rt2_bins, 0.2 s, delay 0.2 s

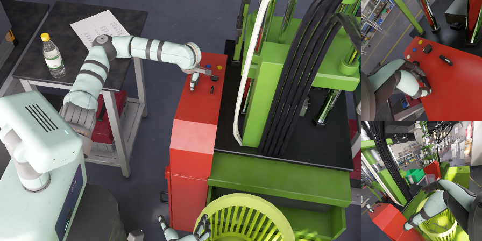R 424 -45 1241, -18 87 -47, 98 18 -4, 81, tips 13 -10 103, 18 89 104, 3 90 105. L 358 584 980, 0 -28 -96, -8 -96 28, 25, tips 12 -20 104, 19 -61 105, 4 -55 104. Camera 470 -361 2054, -10 58 -81, 98 17 0

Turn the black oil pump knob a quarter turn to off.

0 128 128 128 128 128 128 0 128 128 128 128 128 128 128 128 128 128 128 128 128 128 130 157 128 130 128 128 126 128 128 127 128
